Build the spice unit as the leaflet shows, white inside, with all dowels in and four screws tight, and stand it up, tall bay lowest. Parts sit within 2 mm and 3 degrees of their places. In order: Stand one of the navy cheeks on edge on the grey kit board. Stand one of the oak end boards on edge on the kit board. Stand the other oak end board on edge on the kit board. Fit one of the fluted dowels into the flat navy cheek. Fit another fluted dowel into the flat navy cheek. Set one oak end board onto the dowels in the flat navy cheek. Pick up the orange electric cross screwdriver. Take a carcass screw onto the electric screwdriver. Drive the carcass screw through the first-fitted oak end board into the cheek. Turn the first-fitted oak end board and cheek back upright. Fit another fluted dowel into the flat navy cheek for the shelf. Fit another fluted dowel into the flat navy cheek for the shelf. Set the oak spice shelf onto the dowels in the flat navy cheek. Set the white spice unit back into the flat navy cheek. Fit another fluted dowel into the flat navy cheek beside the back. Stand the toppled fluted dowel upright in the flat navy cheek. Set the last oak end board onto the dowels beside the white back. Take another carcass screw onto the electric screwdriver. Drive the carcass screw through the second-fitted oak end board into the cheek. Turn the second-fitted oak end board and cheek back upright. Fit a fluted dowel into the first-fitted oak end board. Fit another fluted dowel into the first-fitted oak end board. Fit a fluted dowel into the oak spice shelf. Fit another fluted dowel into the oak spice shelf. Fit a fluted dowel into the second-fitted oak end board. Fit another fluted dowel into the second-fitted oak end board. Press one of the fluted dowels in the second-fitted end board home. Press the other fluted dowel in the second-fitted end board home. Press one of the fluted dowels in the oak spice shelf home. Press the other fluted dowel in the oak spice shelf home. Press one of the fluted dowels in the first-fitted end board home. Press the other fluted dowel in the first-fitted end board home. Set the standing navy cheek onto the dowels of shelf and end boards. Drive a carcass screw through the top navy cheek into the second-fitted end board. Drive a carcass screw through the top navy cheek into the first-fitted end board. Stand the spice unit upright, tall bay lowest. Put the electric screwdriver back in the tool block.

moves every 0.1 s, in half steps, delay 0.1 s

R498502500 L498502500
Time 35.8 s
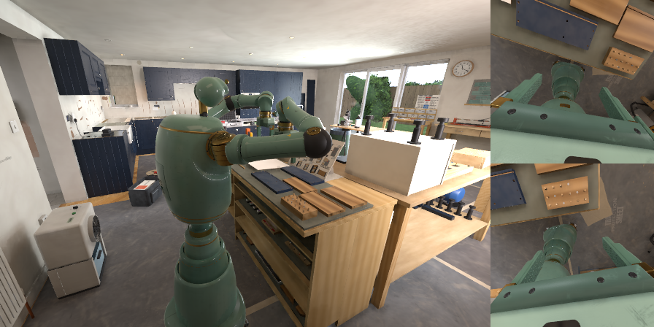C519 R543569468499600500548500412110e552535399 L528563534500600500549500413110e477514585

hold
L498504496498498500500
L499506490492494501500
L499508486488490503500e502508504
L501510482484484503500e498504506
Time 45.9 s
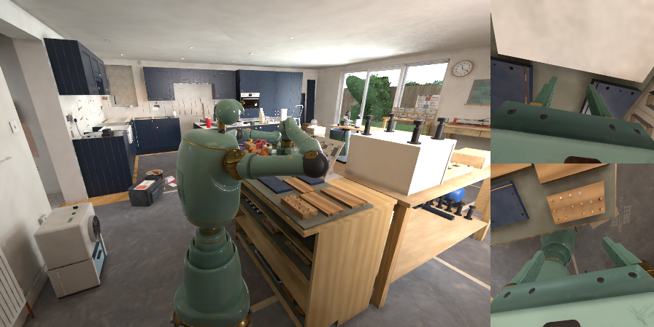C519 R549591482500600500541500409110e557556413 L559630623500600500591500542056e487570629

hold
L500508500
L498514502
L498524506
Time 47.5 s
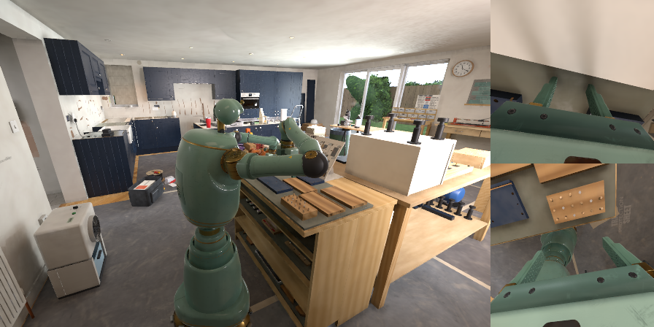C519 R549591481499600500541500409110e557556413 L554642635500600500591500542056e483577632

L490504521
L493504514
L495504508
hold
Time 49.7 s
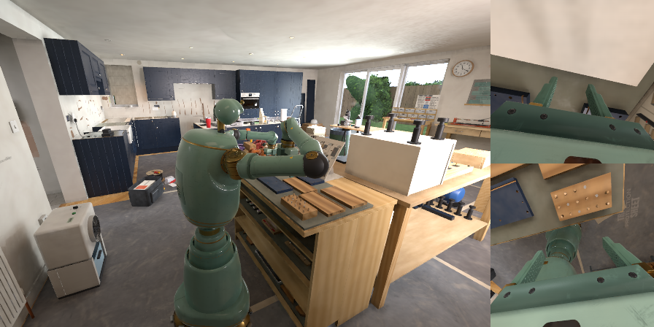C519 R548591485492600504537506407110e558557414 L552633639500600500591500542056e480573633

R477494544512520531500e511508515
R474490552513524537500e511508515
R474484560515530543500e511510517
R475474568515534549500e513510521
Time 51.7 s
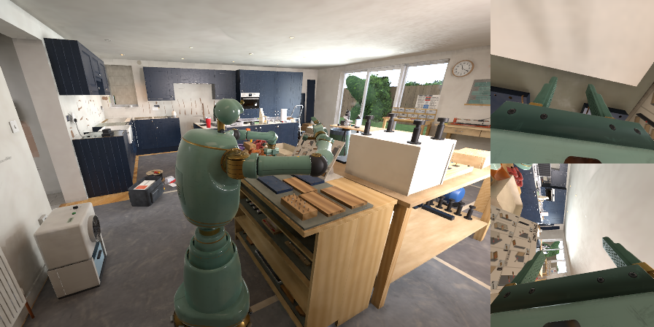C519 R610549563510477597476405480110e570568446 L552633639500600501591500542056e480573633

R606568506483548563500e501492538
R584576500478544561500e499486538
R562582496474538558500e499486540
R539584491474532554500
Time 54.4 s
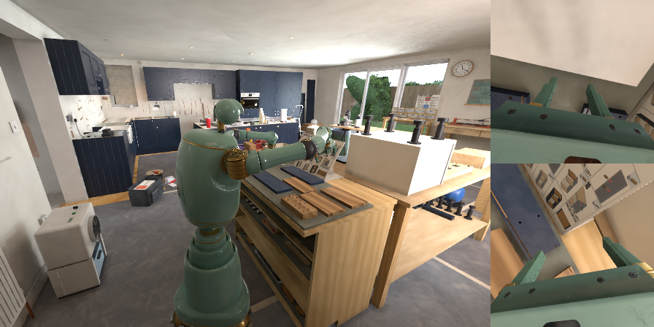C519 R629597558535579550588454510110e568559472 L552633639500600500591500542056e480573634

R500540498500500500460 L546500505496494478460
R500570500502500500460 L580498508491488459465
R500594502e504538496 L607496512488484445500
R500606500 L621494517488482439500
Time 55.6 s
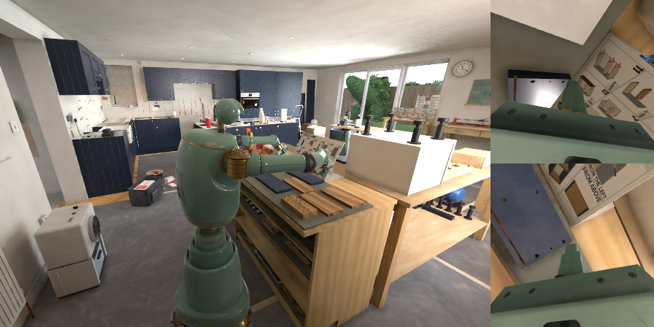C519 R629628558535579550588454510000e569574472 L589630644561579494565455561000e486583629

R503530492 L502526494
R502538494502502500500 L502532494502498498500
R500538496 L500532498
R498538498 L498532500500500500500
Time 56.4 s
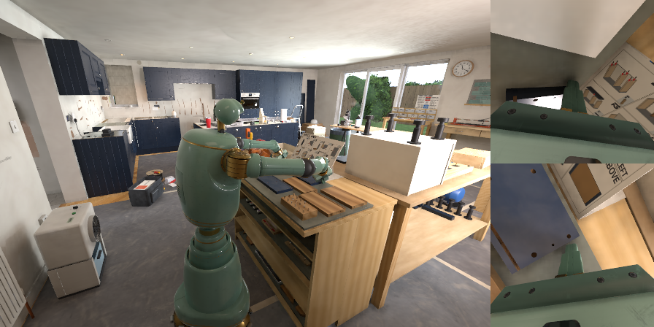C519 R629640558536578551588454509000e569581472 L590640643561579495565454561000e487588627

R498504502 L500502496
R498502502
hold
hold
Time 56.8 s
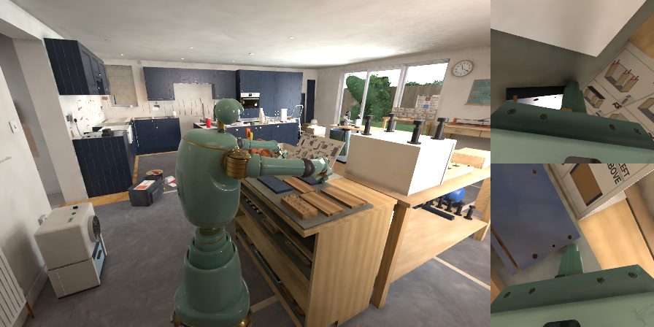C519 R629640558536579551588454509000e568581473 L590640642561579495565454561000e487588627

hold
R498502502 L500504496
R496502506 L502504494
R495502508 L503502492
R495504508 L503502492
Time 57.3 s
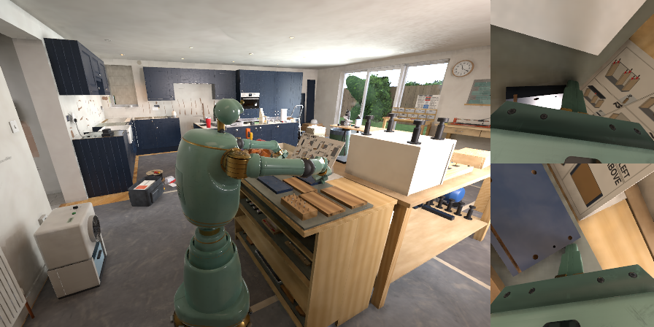C519 R629640558536579550588454509000e568581473 L591640642561579495565454561000e487588627

R495502508 L503502492
R493500510 L503500492
R491492511 L503492492
R489482513 L500480494
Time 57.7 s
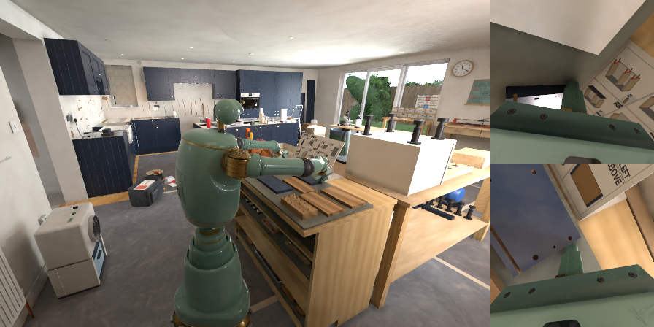C519 R629640559536579550588454509000e568581474 L591640642561579496565453561000e487588627

R489470515 L498470496
R487466515502498500500 L498466496
R483464515 L494462496
R479462515 L490460495
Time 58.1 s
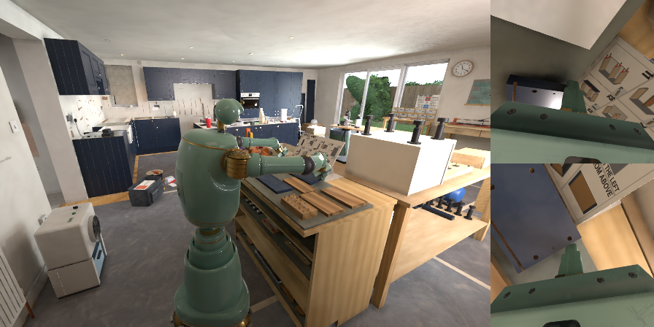C519 R628634560536579549588454509000e569578474 L590634643561579496564453561000e486586628

R473460514 L484460493
R465460512 L476460492
R459464509 L471462490
R455466507 L465464487
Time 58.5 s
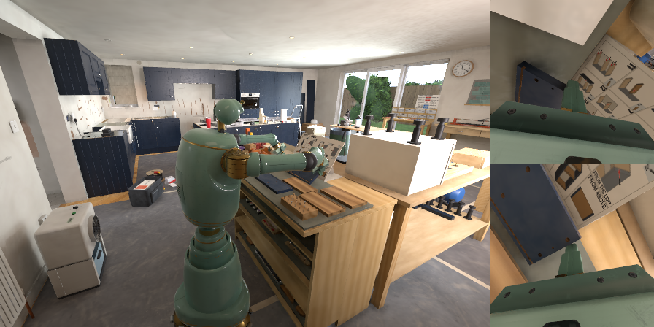C519 R623625561537579549588453509000e569573471 L585626644561579496564453561000e481582632

R453470507 L465470487
R455474507 L467474488
R462480505 L473480488
R473490506 L485488487
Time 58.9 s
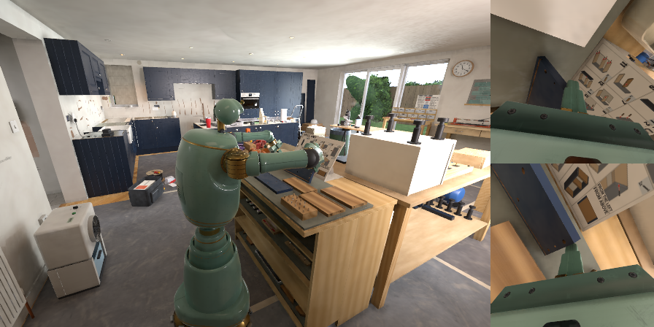C519 R615619561537579549588453509000e570568467 L577620643561579497564453561000e472579637

R483496507 L495496488
hold
R491500507
hold
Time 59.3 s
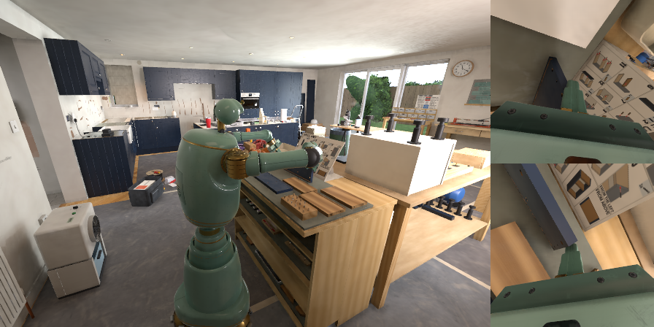C519 R614619561536579549588454509000e570566466 L575619643561579496564453561000e470579638

hold
hold
hold
hold
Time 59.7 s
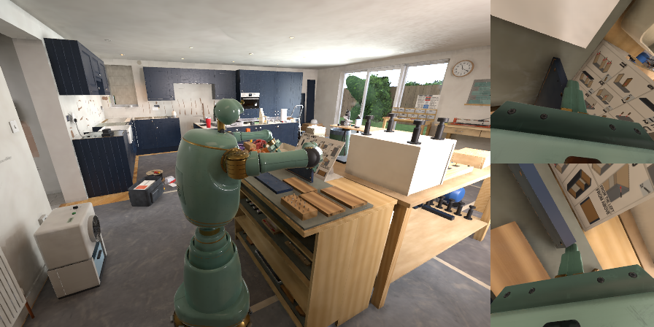C519 R614619561536579549588454509000e570566466 L575619643561579496564454561000e470579638

hold
hold
hold
hold
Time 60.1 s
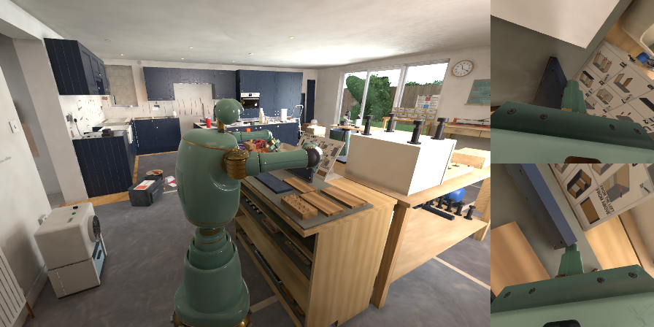C519 R614619561536579549588454509000e570566466 L575619643561579496564454561000e470579638

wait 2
R491500507
R491502507
R493504508 L505500490
R493504508
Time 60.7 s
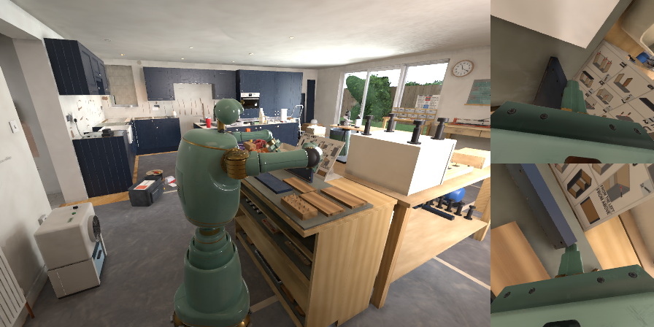C519 R613619561536579549588454509000e570567466 L575619643561579496564454561000e470579638

R493502508
hold
hold
L503496492
R494500504 L500494496
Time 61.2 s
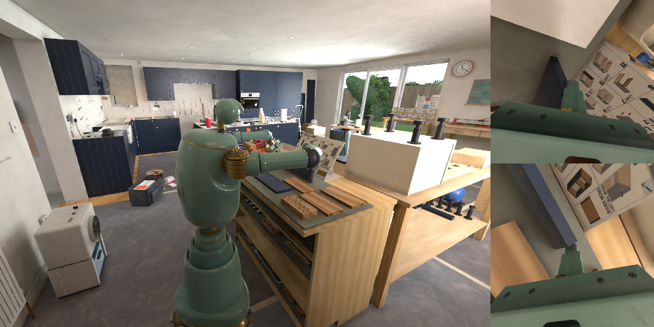C519 R614620561536579549588454509000e570567466 L575619643561579496564454561000e470579638

R494500502 L498480500
R498500498 L496464504500502498500
R500494494 L496448500504506498500
R501488492 L499442492510516499500
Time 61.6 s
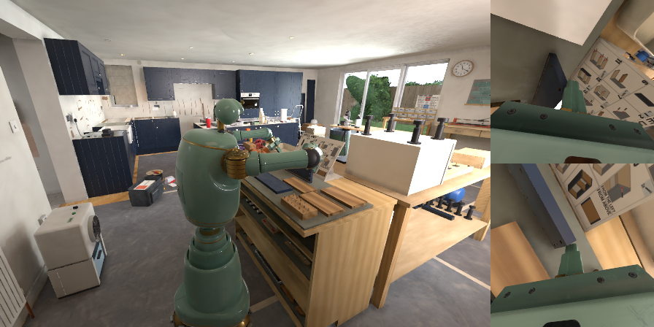C519 R613619560536579550588454510000e570567465 L575614644561579496565453560000e469577638

R500480494 L504450476524534496500
R500472496 L507468462540552497500
R500468498 L508482450550568498500
R500468496 L510490443558576496500
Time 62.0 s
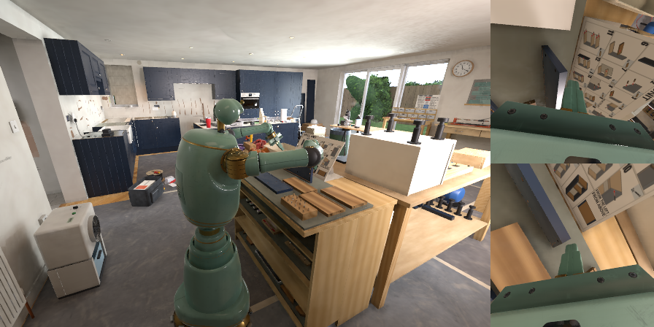C519 R614614559536578551588454509000e570565464 L576604638561579495577442525000e471574638

R502472494 L510494441561578494500
R503474490 L510496439560580496500
R505488480 L510496441562582496500
R510502471 L512494441560580496500
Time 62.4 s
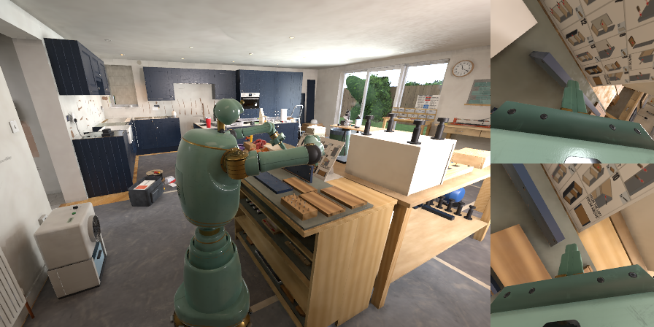C519 R614607558536578551588454509000e570562463 L578602625560580495568445452000e474574636

R515512463 L512494439562580496500e525492488
R515520457 L510494441560580496500e525490488
R515524453 L510496441560580496500
R515524453 L510502441561580494500
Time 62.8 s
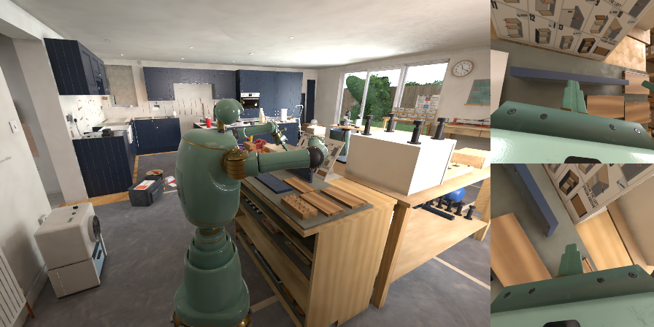C519 R618610549536578551588454509000e571563456 L581601612559580495521479404000e480573634

R517522455 L512514439563580492500
R517522455e498508466 L512526441561580490500
R517522453e497506464 L512536441561580488500
R517522453 L512544439561580486500
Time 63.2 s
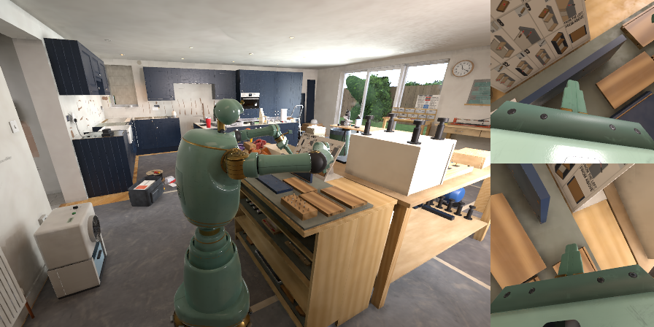C519 R622614539536578551588454509000e571566448 L584604599561579496461525411000e485575631

R515524455 L514544439561580486500
R515522455502500502500 L513546437559580488500
R515522455 L512546439559580488500
R517522455 L512546439559580486500e519516481
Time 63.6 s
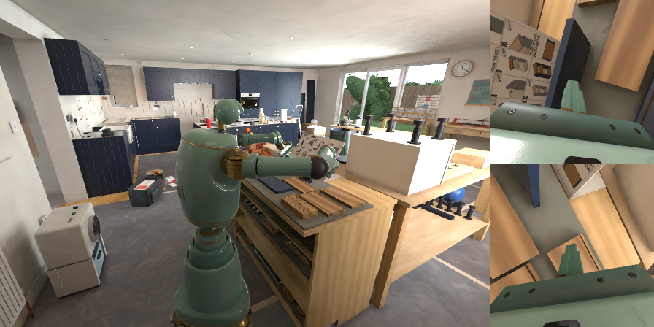C519 R625619529535578551589454509000e570569440 L587613585565576492426560468000e489582627

R517522455 L510546439559580486500
R515522455 L510544439559580486500
R515522455 L510544441559578486500
R515522459500498500500 L510540447553570488500
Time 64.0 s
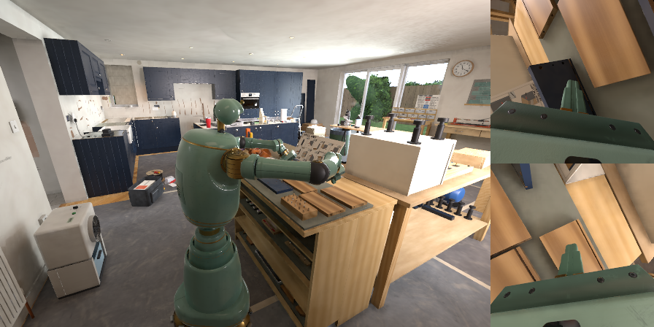C519 R629623519535578551589454509000e568572434 L590623572566574486436565542000e494585622

R512516469 L505534458541554491500
R507510480 L504522472527534494500
R501506492 L501510488512516497500
hold
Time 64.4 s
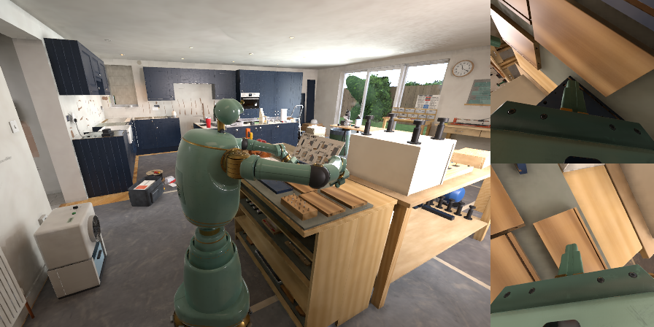C519 R631625513535578552589455510000e567574430 L591629564564575483461551576000e498586618

L498504500
L498504500500500500500
hold
B500493500
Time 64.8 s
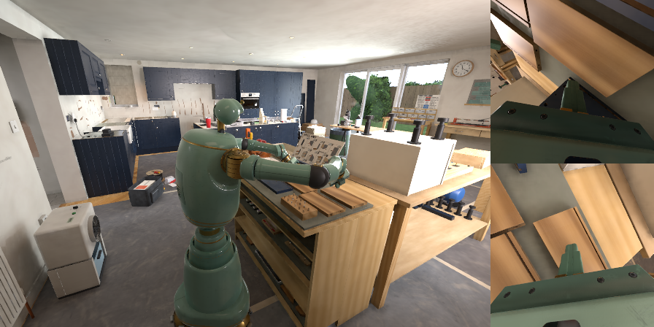C519 R631626513535578551589455510000e567574430 L591629564564575483461551577000e498587617

B501480500
L502502494 B502467499
B502457499
B501453499
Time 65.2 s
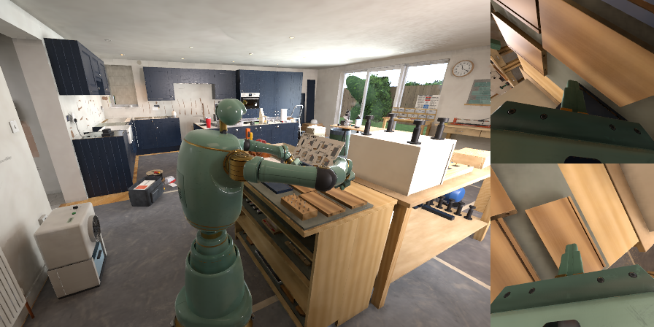C519 R635625506535578551588454510000e570574422 L595629557564575482462551577000e502587610

B501450499
B502453500
B502461500
B501472499
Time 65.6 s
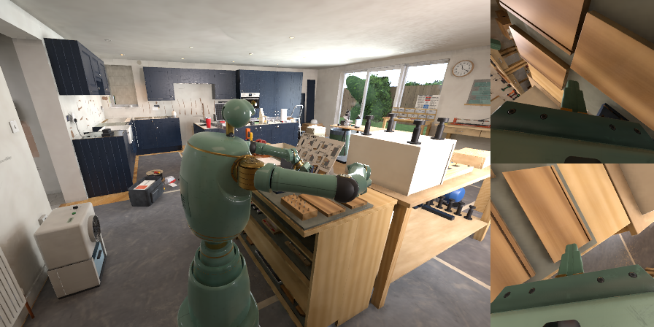C519 R645626485535578552589455509000e579574404 L606629536564575483462551577000e512586592

B500485499
hold
hold
hold
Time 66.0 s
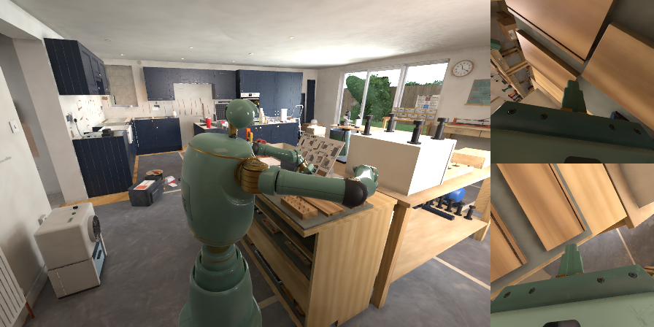C519 R647625480535578551589454509000e583574396 L608629531564575482462551577000e515586584

hold
L498502498
hold
hold
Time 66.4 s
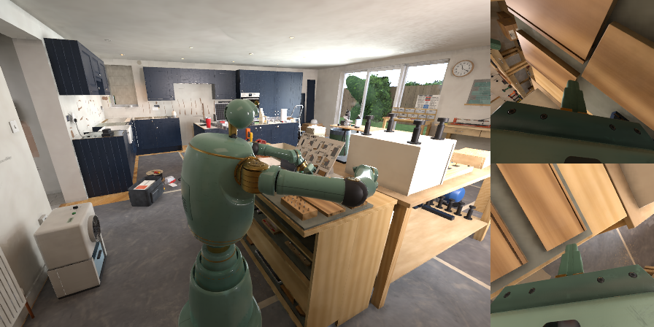C519 R648626480535578551589455509000e583574396 L608629531564575482462551577000e515586584

hold
R498506500 L511502509
R498510502 L525504520
R500518504 L542506531
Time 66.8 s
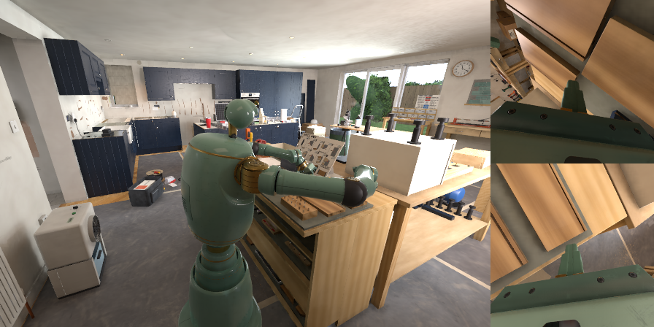C519 R647626480535578551589454509000e583574396 L610629532564575482462551577000e516586584

R500522504498500498500 L553508540500498502500
R498520502 L548508535
R498514502 L532504526
L515502513
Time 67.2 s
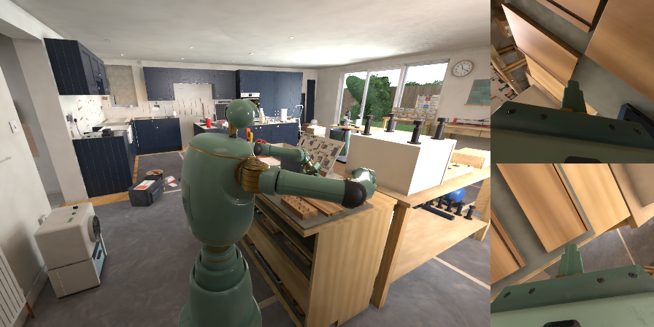C519 R647630481536579551588454510000e583576397 L620630540563576483461551577000e519586580

hold
hold
hold
R500518498500502500500 L498518496
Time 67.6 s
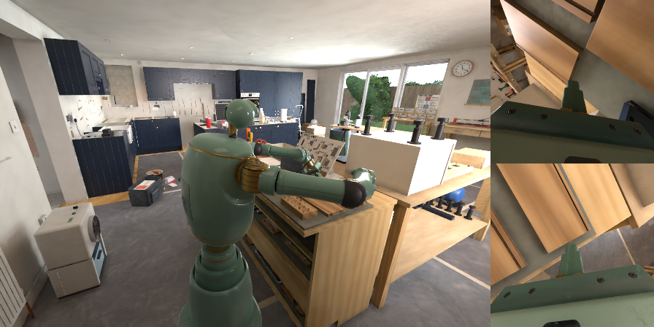C519 R647630481536579551588454510000e583576398 L621630541563575483461551577000e520586579

R500534496 L499534492
R500542496 L501542492
R500542498 L500540496
R498532502 L500532496500500498500
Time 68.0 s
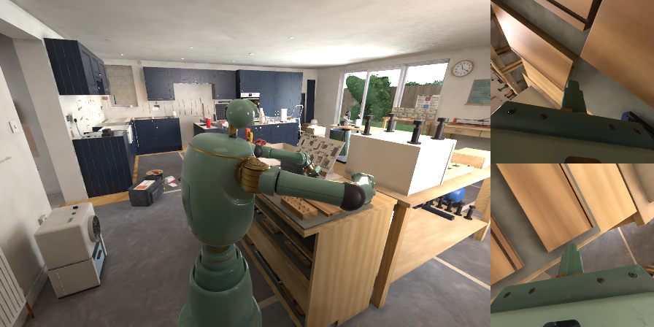C519 R648636480536579550588454509000e583578398 L621636539563575483461551577000e520589578

R496522504 L500520496
R498512504 L500512496
R498506504 L500506496
L500502496
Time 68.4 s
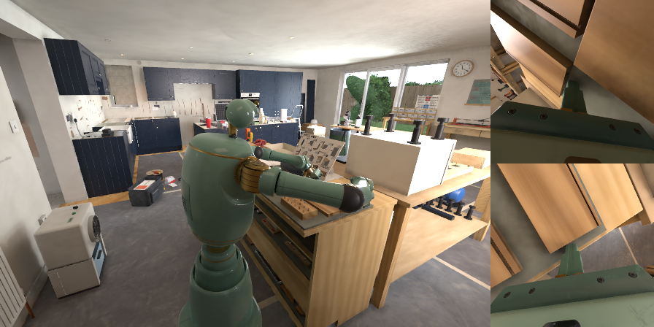C519 R647640481536579550588454509000e583581399 L621640539564575483461551577000e520592577

hold
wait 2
R498502502 L500502498
R496502504 L500502496
R495502508 L502502494
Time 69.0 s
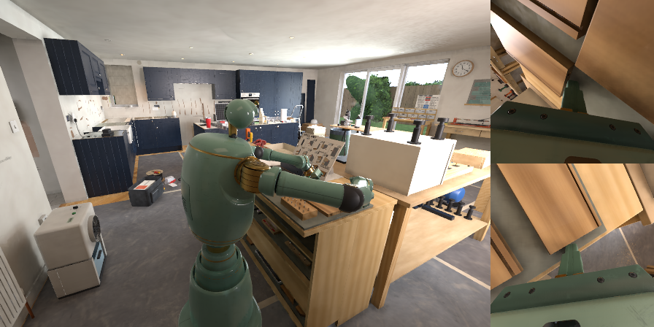C519 R647640481536579550588454509000e583581399 L622640538564575483461551577000e520592576

R495502510500500502500 L503504492
R495500510 L503500492
R495496510 L501498492
R495486508 L501488492
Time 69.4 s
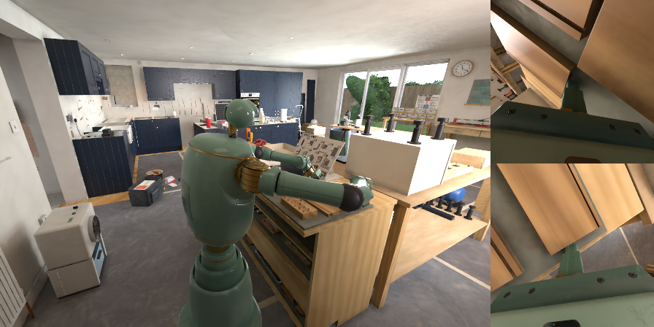C519 R647640482536579549589454509000e583580400 L622640538564575484461550577000e521592576

R495474508 L501474492
R497464508 L503466492
R499460508 L504462494
R503458512 L508458497
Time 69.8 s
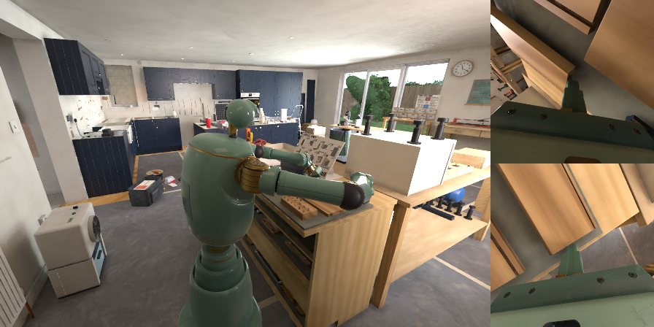C519 R647635482536579549589454509000e583578400 L622635538564575484460550577000e521589576

R511454515 L516456499
R519456517 L524458502
R527458522 L530460504
R530464524 L534464506
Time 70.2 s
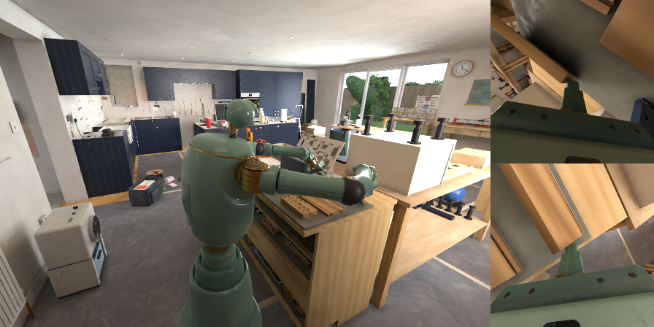C519 R651626484536579549589455509000e584575402 L626626540564575484460550577000e523585575

R532468524 L536468507
R525476520 L530476504
R513484515 L520486499
R505490512 L512492497
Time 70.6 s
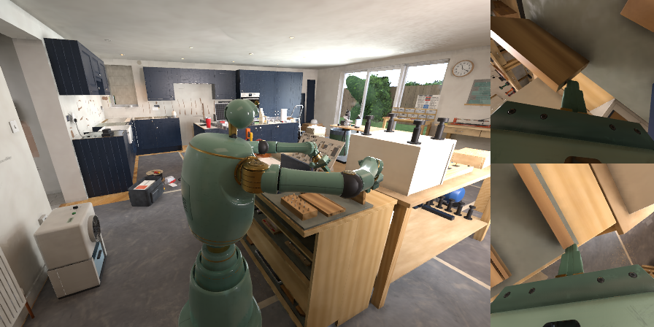C519 R658620487535580549589455509000e586573410 L633619543563576484460550577000e528581569

R499496510 L505498492
hold
hold
hold
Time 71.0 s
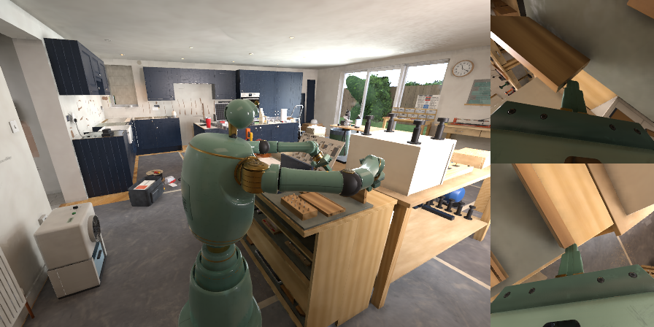C519 R659619487536579549589455509000e586573412 L634618543564575484460550577000e528580567

R491502507 L497502490
R486504505 L493504487
R484506503 L489506485
R486508503 L491508485
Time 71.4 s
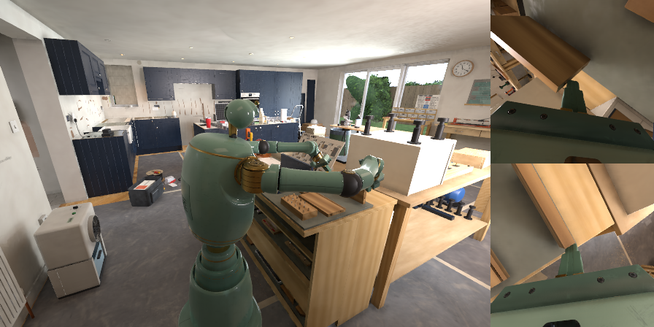C519 R658619487536579549589455509000e586573411 L633619543564575484460550577000e528581568

R493508508 L499508490
R503504512 L508506495
R509500515 L514504497
R509500515 L514502497
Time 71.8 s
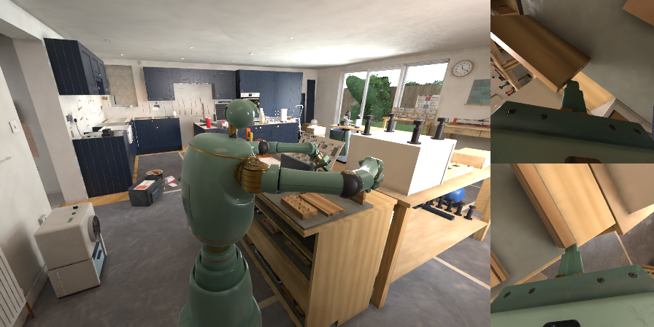C519 R659620487536579549589455509000e586574411 L634620543564575484460550577000e528581568

R505500512 L510500495
hold
hold
L501500490
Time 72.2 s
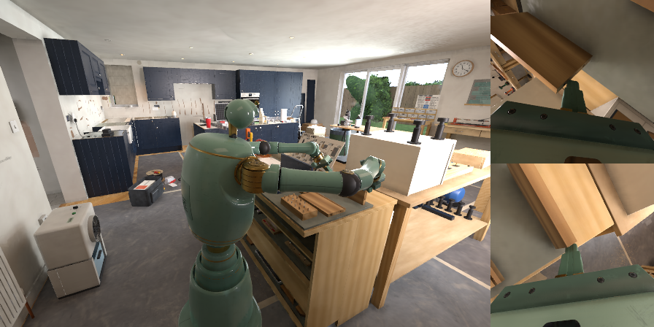C519 R661620488536579549589455509000e586574414 L635620544564575484460550577000e529581566

hold
hold
hold
R496500506 L499500492
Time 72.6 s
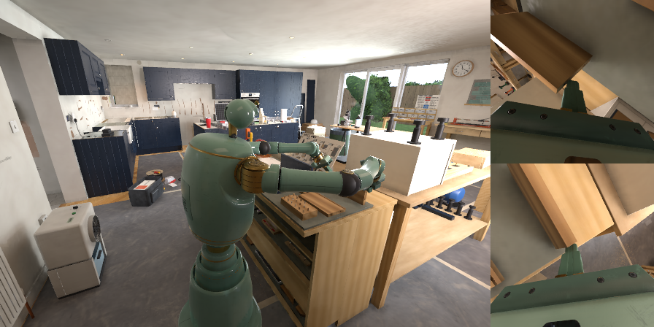C519 R661620488536579549589455509000e586574413 L636620544564575484460550577000e529581566

R498498502 L498498496
R498488498 L496486500
R498474494 L494472506
R499458492 L490458505498500502500
